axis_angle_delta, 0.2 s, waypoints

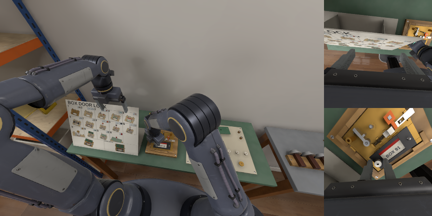R 373 101 911, 0 0 -100, -59 -81 0, 26. L 404 300 1152, 0 0 -100, 0 -100 0, 110. Base. Camera 51 13 1589, 66 10 -74, 14 -99 0

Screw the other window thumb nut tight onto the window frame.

right position: -0.1 -0.6 3.3; rotation: -0.30 -0.38 0.88 0.2; gripper: 2.9
left position: 0.0 0.0 0.0; rotation: 0.75 -0.66 0.04 0.1
base: 0.0 0.0 0.1
